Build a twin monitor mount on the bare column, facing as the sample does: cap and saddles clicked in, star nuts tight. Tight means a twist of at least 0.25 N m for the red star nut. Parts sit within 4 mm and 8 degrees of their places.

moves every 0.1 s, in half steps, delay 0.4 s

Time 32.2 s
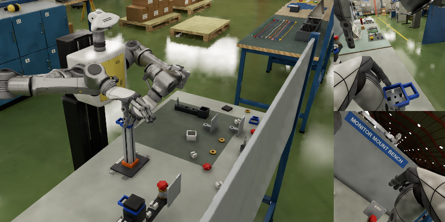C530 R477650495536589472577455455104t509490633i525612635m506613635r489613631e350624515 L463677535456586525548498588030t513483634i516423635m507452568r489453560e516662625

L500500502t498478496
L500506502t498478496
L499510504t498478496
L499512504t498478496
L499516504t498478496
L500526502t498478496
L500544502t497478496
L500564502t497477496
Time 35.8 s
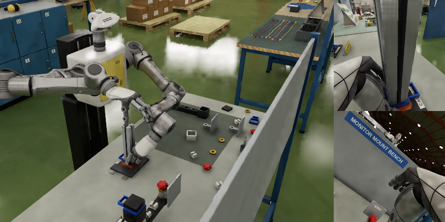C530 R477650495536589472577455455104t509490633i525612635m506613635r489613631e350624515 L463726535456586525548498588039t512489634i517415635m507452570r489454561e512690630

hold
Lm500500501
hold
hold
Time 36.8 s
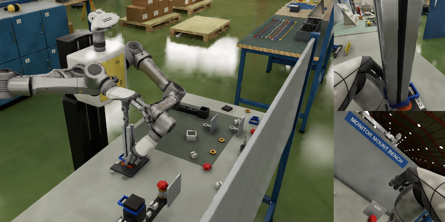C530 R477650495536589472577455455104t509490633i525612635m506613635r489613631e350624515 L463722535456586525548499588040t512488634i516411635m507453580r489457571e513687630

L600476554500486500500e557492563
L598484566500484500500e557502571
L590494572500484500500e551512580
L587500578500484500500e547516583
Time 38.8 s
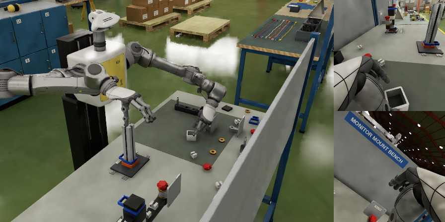C530 R477649496536589472577455455104t509490633i525612635m506613635r489613631e350624516 L539722593450586502503499600040t512488634i516411635m507453580r489457571e541693699

L498498500
hold
hold
hold
L499512504498498500500
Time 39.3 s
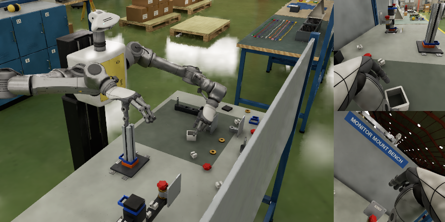C530 R477650495536589472577455455104t509490633i525612635m506613635r489613631e350624515 L539722592450586503503499600040t512488634i516411635m507453580r489457571e541692699

L501524504
L499526504
L499522504
L498516501
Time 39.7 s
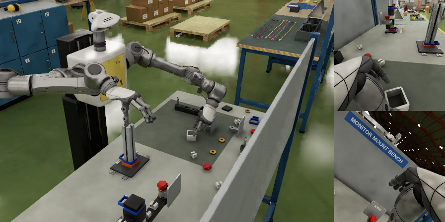C530 R477650495536589472577455455104t509490633i525612635m506613635r489613631e350624515 L539722592450586503503499600040t512488634i516411635m507453580r489457571e541692699

L498510501
hold
hold
hold
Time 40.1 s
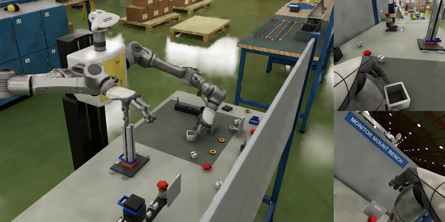C530 R477650495536589472577455455104t509490633i525612635m506613635r489613631e350624515 L539727592450587502502499600040t512488634i516411635m507453580r489457571e540695700

Lt500499500i500504500
Lt500497500i500505500
Li500505500
Lt500497500i500505500
Li500505500
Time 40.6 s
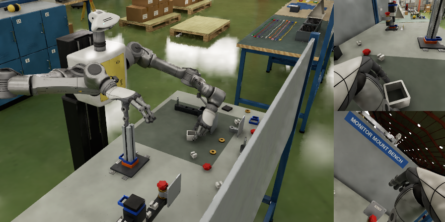C530 R477650495536589472577455455104t509490633i525612635m506613635r489613631e350624515 L539729592450587502502499600040t512488634i516411635m507453580r489457571e539696700

Lt500498500i500505500
Lt500498500i500505500
Lt500497500i500505500
Lt500497500
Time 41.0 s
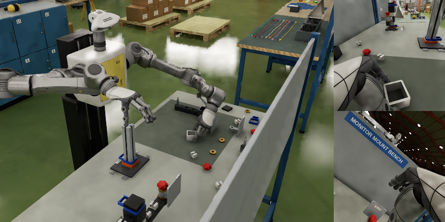C530 R477650495536589472577455455104t509490633i525612635m506613635r489613631e350624515 L539729592450587502502499600033t513485634i516418635m507453580r489457571e539696700

Lt501488499i502511498m500500498r500499497
Lt501480496i502519495m500500496r500500497
Lt501478496i502521494r500500497
Lt502477495i503522494m500500497r500500497
Lt502477496m500500497r500500497
Lt502477496m500500497r500500497
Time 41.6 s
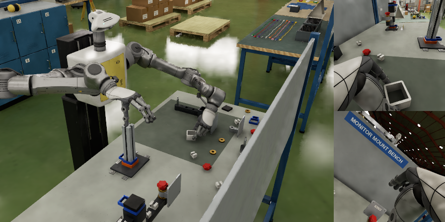C530 R477650495536589472577455455104t509490633i525612635m506613635r489613631e350624515 L539729592450587502502499600030t513483634i517422636m507453579r489456570e539696700

Lt502477496m500500497r500499497
Lt502477496m500500497r500499497
L500488502t502477496m500500497r500499497
L500468502t502477496m500500497
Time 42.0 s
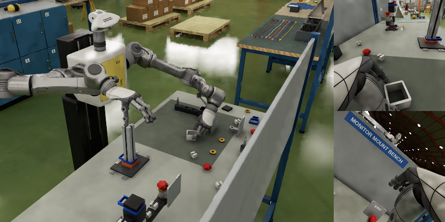C530 R477650495536589472577455455104t509490633i525612635m506613635r489613631e350624515 L539729592450587502502499600029t513483634i517423635m507453574r489457566e539696700

L500442502t502477496m500499497r500499498
L499422504t502477496e517458496
L499416504t502477496r500498499e519450496
L499420504t502477496e516456493
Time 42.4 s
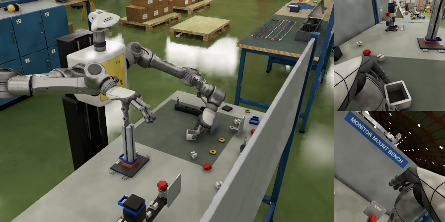C530 R477650495536589472577455455104t509490633i525612635m506613635r489613631e350624515 L539726592450587502502499600029t513483634i517423635m507453570r489455562e540695700

L501432502t502477496e511468490
L500446502t502477496
L500466502t503477496
L500484502t503477496
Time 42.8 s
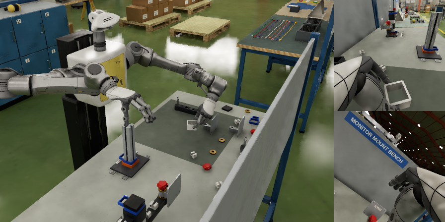C530 R477650495536589472577455455104t509490633i525612635m506613635r489613631e350624515 L539709592450587502502499600029t513483634i517423635m507452568r489453560e543685700

Lt503477496
Lt503477496
hold
B500497500
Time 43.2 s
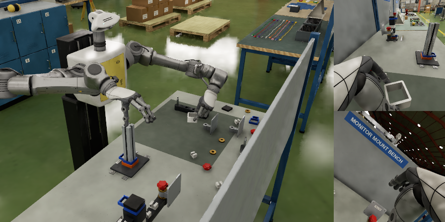C530 R477650495536589472577455455104t509490633i525612635m506613635r489613631e350624515 L539701592450587502502499600029t513483634i517422635m507452568r489453560e545682699

B500486500
B500472500
B501459500
B501449499
B501443499
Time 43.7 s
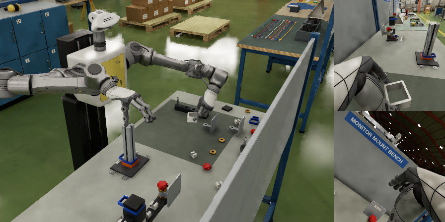C530 R477649495535589472578455455104t509490633i525612635m506613635r489613631e350624515 L539701592450587502502500600029t513483634i517422635m507452568r489453560e544682698

B500441499
B500443499
B501449499
B501459500
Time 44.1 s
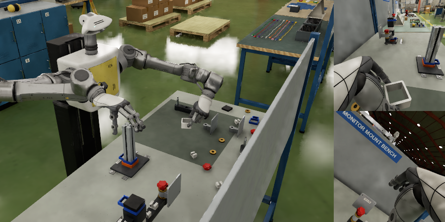C530 R467650478535589472577455455104t509490633i525612635m506613635r489613631e341624501 L529701575450587502502499600029t513483634i517422635m507452568r489453560e536682684

B500471500
B500485500
hold
hold
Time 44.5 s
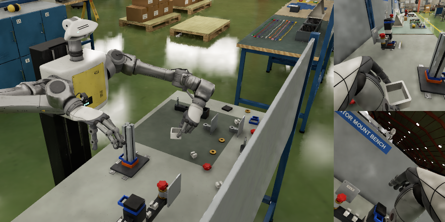C530 R454650456536589472577455455104t509490633i525612635m506613635r489613631e329624480 L516701553450587502503499600029t513483634i517422635m507452568r489453560e524682662

hold
hold
hold
hold
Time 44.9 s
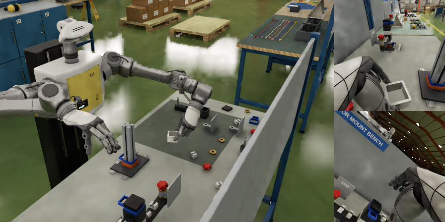C530 R452649453535589472577455455104t509490633i525612635m506613635r489613631e325624472 L514701549450587502503499600029t513483634i517422635m507452568r489453560e520682656

L499498504
hold
hold
L498494501t505477496i501521495
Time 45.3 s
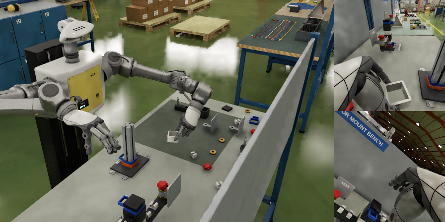C530 R452650452535589472577455455104t509490633i525612635m506613635r489613631e325624473 L514701549450587502503499600029t513483634i517422635m507452568r489453560e520682655

L492474500500502500500
L484450498500504500500
L465430492500508500500
L445420487500514500500
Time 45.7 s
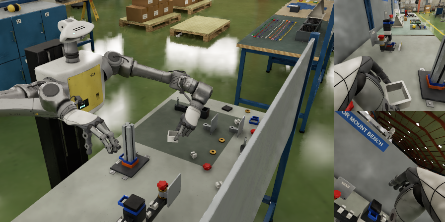C530 R452650452535589472577455455104t509490633i525612635m506613635r489613631e325624473 L514701549450587502503499600029t513483634i517422635m507452568r489453560e520682655

L428424483500518500500
L419434479500520500500
L413444478500522500500
L409452475500522502500
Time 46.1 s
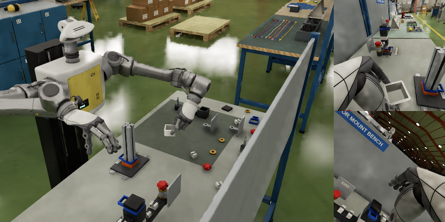C530 R452649452535589472577455455104t509490633i525612635m506613635r489613631e325624473 L507688547450587505509499600029t513482634i515422635m507452568r489453560e522675650

L407462474500524502500
L405468474500524502500
L411478477500522500500
L419488479498520500500
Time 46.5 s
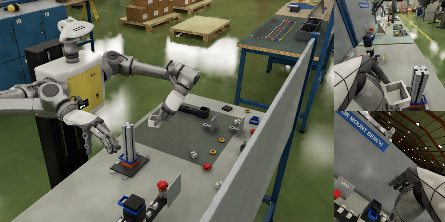C530 R452650452535589472577455455104t509490633i525612635m506613635r489613631e325624473 L488675542452587513525499597029t513482634i515422635m507452568r489453560e522669639

L438502486498516501500
L459512491500510502500
L480512497
hold
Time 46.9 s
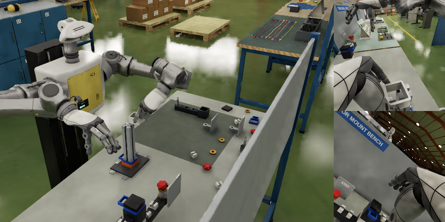C530 R452650452535589472577455455104t509490633i525612635m506613635r489613631e325624473 L469671536455587521541499591029t513482634i515422635m507452568r489453560e519666625

hold
hold
L503502505500502502500
L505506505
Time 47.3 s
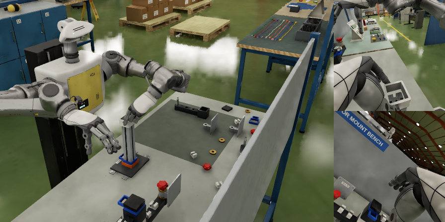C530 R452650452535589472577455455104t509490633i525612635m506613635r489613631e325624473 L463673534456586523545499589029t513482634i515422635m507452568r489453560e517667621

L503510505500502502500
L501512504
L499514504
L500514502
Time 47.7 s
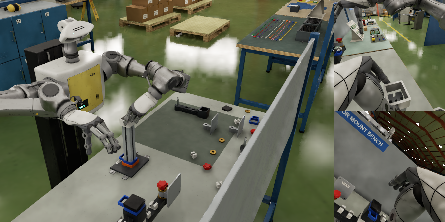C530 R452650452535589472577455455104t509490633i525612635m506613635r489613631e325624473 L464674535455586524546500589029t513482634i515422635m507452568r489453560e517668622

L500522502
L500534502
L500562502
L500588502
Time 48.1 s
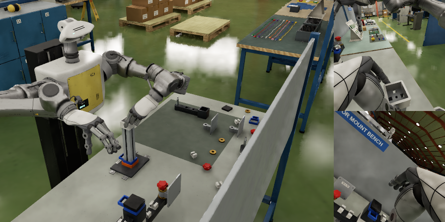C530 R452650452535589472577455455104t509490633i525612635m506613635r489613631e325624473 L464677535455586524547500588029t513482634i515422635m507452568r489453560e517671622

L501600502e490556516
L501602502e488554516
L500600502
L500594502
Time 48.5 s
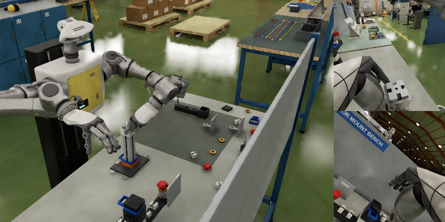C530 R452649452535589472577455455104t509490633i525612635m506613635r489613631e325624473 L464690535454586524547500588029t513482634i516422635m507452568r489453560e516679625

L500572502
L500548502
L500528502
L501514502
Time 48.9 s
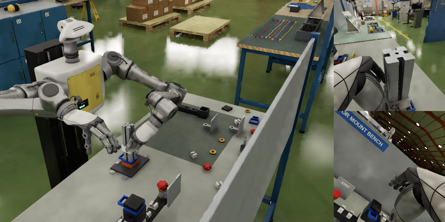C530 R452649452535589472577455455104t509490633i525612635m506613635r489613631e325624473 L464710535454586524547500588029t513482634i516422635m507452568r489453560e514688628

hold
Lt503477495i503522494
Lt502478495
Lt502478496
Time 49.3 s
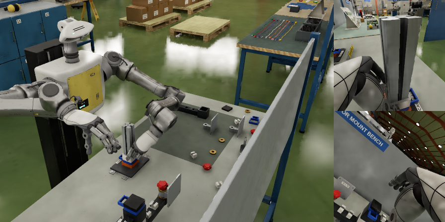C530 R452649452535589472577455455104t509490633i525612635m506613635r489613631e325624473 L464720535454586524547500588029t513482634i516422635m507452568r489453560e511695629

L500500502t502483497i502517496
Lt501494499i501506499
Lt500500501i500499500
Lt500501500
Li500499500
Li500499500
L500498502t500502500i500497500
Lt499506500i500492500m500501504r500501503
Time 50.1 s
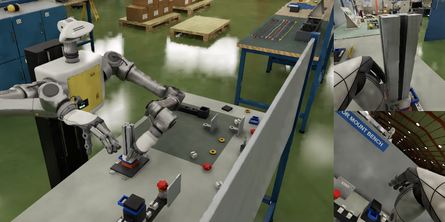C530 R452650452535589472577455455104t509490633i525612635m506613635r489613631e325624473 L464720535455586524546500589032t513484634i516420635m507452568r489453560e511695629

Lt499507500i500491500m500501507r500503506
Lt499504500m500502508r500503507
Lt500499500m500500507r500502507
Lm500500505
Lr500500503
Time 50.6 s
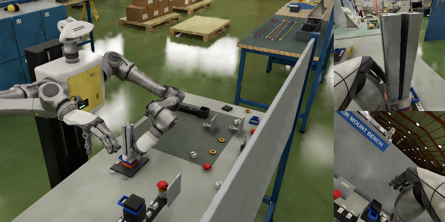C530 R452650452535589472577455455104t509490633i525612635m506613635r489613631e325624473 L464720535455586524547500589038t512488634i516414636m507452570r489454562e511695629

Lt500499500
Lm500500501
hold
hold
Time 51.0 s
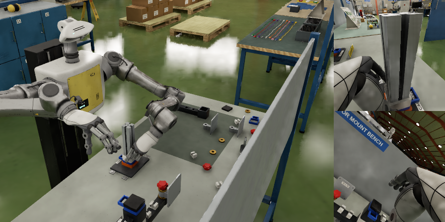C530 R452650452535589472577455455104t509490633i525612635m506613635r489613631e325624473 L464720535455586524547500589041t512489634i516410635m507453579r489457570e511695629

L509478498
L523456491
L546450478
L565456466
L561464469
L541474481
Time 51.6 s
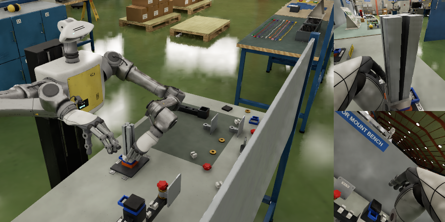C530 R452649452535589472577455455104t509490633i525612635m506613635r489613631e325624473 L465717534455586524547500589040t512488634i516410635m507453580r489457571e512693628

L520486492
hold
L499498504
hold
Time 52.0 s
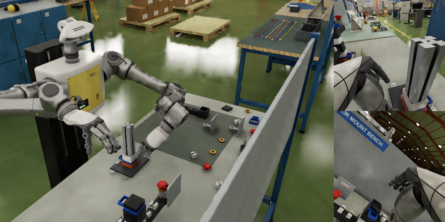C530 R452650452535589472577455455104t509490633i525612635m506613635r489613631e325624473 L477709528454586524547500588040t512488634i516410635m507453580r489457571e513686623

hold
B505507500
B514519500
B523531499
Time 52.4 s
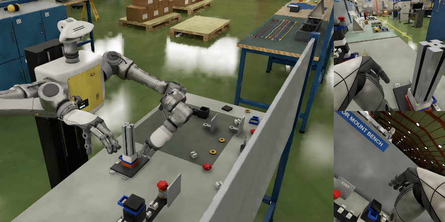C530 R452649452535589472577455455104t509490633i525612635m506613635r489613631e325624473 L479708527455586524547500588040t512488634i516410635m507453580r489457571e513685621

B529539499
B531542500
B528538500
B522530500
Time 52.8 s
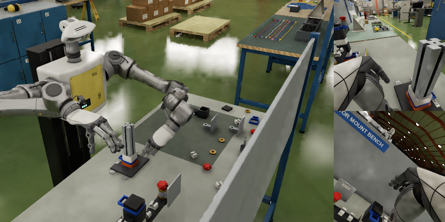C530 R459650455536589473577455455104t509490633i525612635m506613635r489613631e334624476 L487707530455586524547500588040t512488634i516410635m507453580r489457571e522685625

B513518500
hold
hold
hold
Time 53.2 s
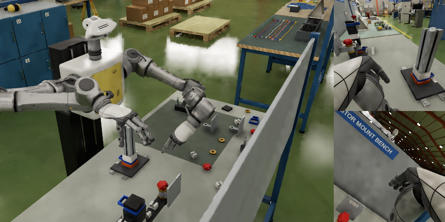C530 R480649464535589472577456455104t509490633i525612635m506613635r489613631e352624484 L507708538454586524547500588040t512488634i516410635m507453580r489457571e540685633

hold
hold
hold
hold
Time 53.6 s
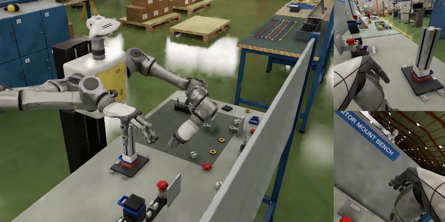C530 R479649464536589472577455455104t509490633i525612635m506613635r489613631e353624485 L507707538455586524547500588040t512488634i516410635m507453580r489457571e542685633

hold
hold
hold
Li501500500
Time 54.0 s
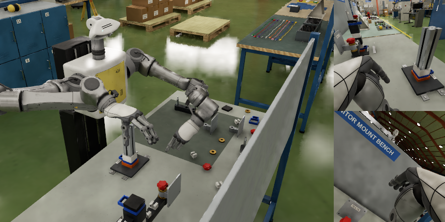C530 R481650464535589472577455455104t509490633i525612635m506613635r489613631e354624485 L508708539454586524547500588040t512488634i516410635m507453580r489457571e542685633

Lt499504501i502495501m499499509r500501503
Lt498511501i504487501m498492529r500503520
Lt497517500i506481500m499464549r499479549
Lt497517498i507484498m500441542r498443555
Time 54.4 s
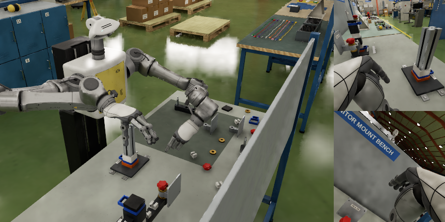C530 R481650464535589472577455455104t509490633i525612635m506613635r489613631e354624485 L508708539455586524547500588040t512488634i516410635m507453580r489456571e542685633

Lm499451522r500438537
Lm502468504r501457510
Lm501487500r501478499
hold
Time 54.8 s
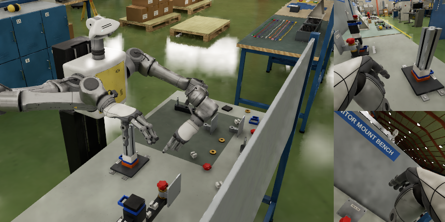C530 R480650464535589472577455455104t509490633i525612635m506613635r489613631e354624485 L508708539455586524547500588084t509505634i523390636m504420631r488437622e542685633

L507500504500496500500t501495501i500498499m501506500r500501499
L528502504499488498500t501491501i500501499m500511500r500509499
L552504506497478493500t502489501i500504499m500512500r500510499
L570504506496466491500t502489500i501504498m500511500r500509500
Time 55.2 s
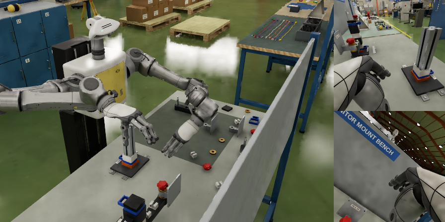C530 R481650464535589472577455455104t509490633i525612635m506613635r489613631e354624485 L508708539455586524547500588104t509510633i524392636m506388635r488389632e542685633

L577504505494456488500t502490500i501504498m500510500r500510500
L577504505495452485500t502490500i500505499m500511500r500511500
L577506505497452485500t502490500i500507500m500511500r500511500
L575506505499452485500t502490500i500510500m500510500r500510500
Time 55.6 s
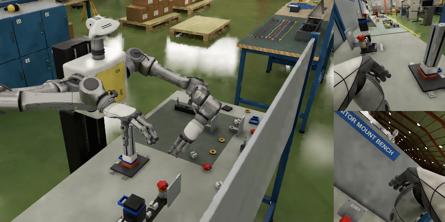C530 R481650464535589472577455455104t509490633i525612635m506613635r489613631e354624485 L519709539455588515531500595081t511498634i524398636m506402635r489400631e544685640

L575506505500450484500t501492500i500510500m500505500r500505500
L575506505502450484500t500498500i500511500m500503500r500504500
L573506505504450484500t500498500i500505500
L571506504504450484500t500498500i500505500
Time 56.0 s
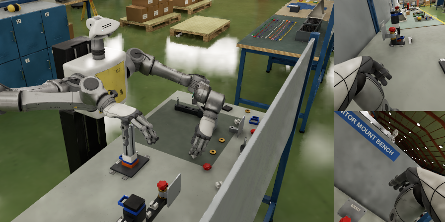C530 R480649464535589472577455455104t509490633i525612635m506613635r489613631e353624485 L536710539462592499496500600058t513485634i525407635m506415635r489414631e547685650

L571508504506450485500t500496500i500501500m500501500
L571510502508450485500t500501500m501500500
L571510502509450486500t500500499i500501500
L569510502511450486500t500501500
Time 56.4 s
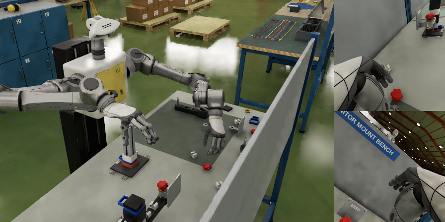C530 R481649464535589472577455455104t509490633i525612635m506613635r489613631e353624485 L551712539473596490463500593048t513482634i525416635m506418635r489417631e547685654

L570510500511450488500
L570512500511450488500m499500500
L569514502513450489500
L564516500512454491500e487486440
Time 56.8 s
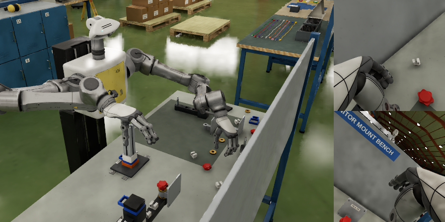C530 R481650464535589472577455455104t509490633i525612635m506613635r489613631e353624485 L567715539487598488432499573046t514480634i525418635m507419635r489418631e547685652

L553518500512462494500e486486443
L539522501509470496500e484494453
L524520502505480495500
L510510502
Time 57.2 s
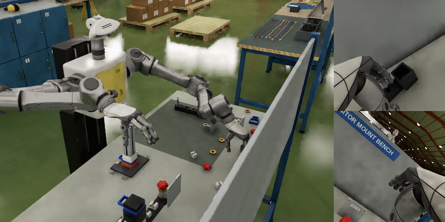C530 R481650464535589472577455455104t509490633i525612635m506613635r489613631e354624485 L585718539498600495408500539046t513481634i525418635m506418635r489418631e544683639

L501502502500498498500
hold
L498498501
L498502501
